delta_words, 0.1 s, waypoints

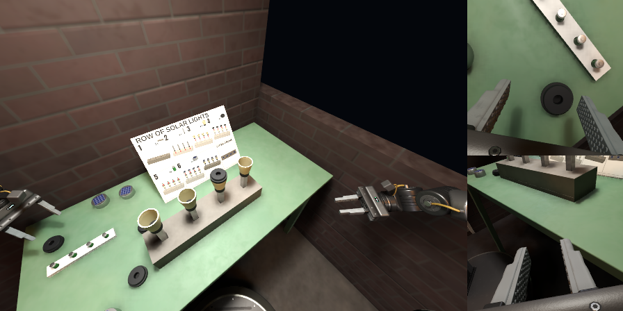R 391 566 302, -95 32 5, 2 -8 100, 35. L -627 555 230, 32 94 -9, -22 -2 -98, 76. Base. Camera 665, 0 71 70, 100 0 0

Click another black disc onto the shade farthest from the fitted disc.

R near 1 tipaway 1 L left 44 down 20 near 24 tipright 1 B500500500
